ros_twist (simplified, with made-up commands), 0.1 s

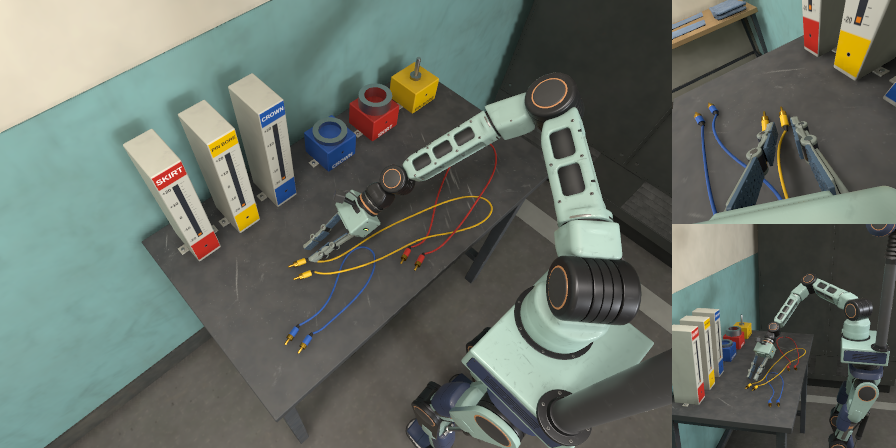R 532 187 46, 24 73 -64, 95 -32 0, 26. Base. Camera 83 503 1054, 40 -34 -85, -66 -75 -1

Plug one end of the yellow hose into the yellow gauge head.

twist: {linear: {x: 0.029, y: 0.078, z: -0.042}, angular: {x: 0.00, y: 0.03, z: 0.04}}
gripper: {position: 0.026}
cmd_vel: {linear: {x: 0.000, y: 0.000}, angular: {z: 0.00}}
